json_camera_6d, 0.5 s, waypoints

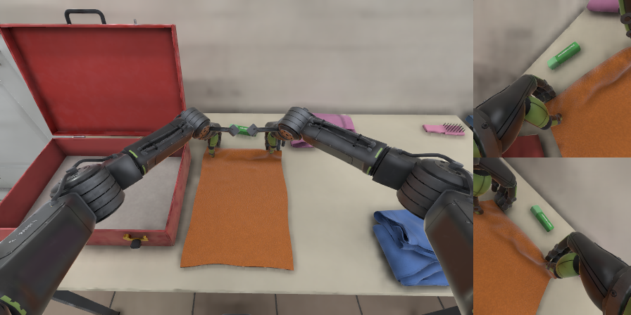R 114 -30 771, 0 66 75, -14 -75 65, 0, tips 14 39 124, 22 53 126, 3 53 126, -13 47 122, -28 49 110. L -78 -33 817, 0 68 74, -18 72 -67, 42, tips 15 -18 124, 21 -75 126, 4 -76 126, -13 -76 122, -28 -78 109. Base. Head 0 48. Camera 610, 0 -67 -74
{"right": {"position": [0.114, -0.030, 0.771], "rotation": [-0.991, 0.100, -0.091, -0.136, -0.746, 0.652], "gripper": 0.000, "thumb": [0.014, 0.039, 0.124], "index": [0.022, 0.053, 0.126], "middle": [0.003, 0.053, 0.126], "ring": [-0.013, 0.047, 0.122], "little": [-0.028, 0.049, 0.110]}, "left": {"position": [-0.078, -0.033, 0.817], "rotation": [0.984, 0.132, -0.118, -0.177, 0.724, -0.667], "gripper": 0.042, "thumb": [0.015, -0.018, 0.124], "index": [0.021, -0.075, 0.126], "middle": [0.004, -0.076, 0.126], "ring": [-0.013, -0.076, 0.122], "little": [-0.028, -0.078, 0.109]}, "base": [0.000, 0.000, 0.000], "head": [0.001, 0.837]}

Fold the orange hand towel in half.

{"right": {"position": [0.113, -0.030, 0.771], "rotation": [-0.991, 0.101, -0.091, -0.136, -0.745, 0.653], "gripper": 0.000, "thumb": [0.022, 0.081, 0.099], "index": [0.019, 0.027, 0.113], "middle": [0.005, 0.039, 0.118], "ring": [-0.013, 0.047, 0.122], "little": [-0.028, 0.049, 0.110]}, "left": {"position": [-0.078, -0.028, 0.823], "rotation": [0.984, 0.132, -0.119, -0.177, 0.724, -0.667], "gripper": 0.043, "thumb": [0.015, -0.018, 0.125], "index": [0.021, -0.076, 0.126], "middle": [0.004, -0.076, 0.126], "ring": [-0.013, -0.076, 0.122], "little": [-0.028, -0.078, 0.109]}, "base": [0.000, 0.000, 0.000], "head": [0.002, 0.837]}
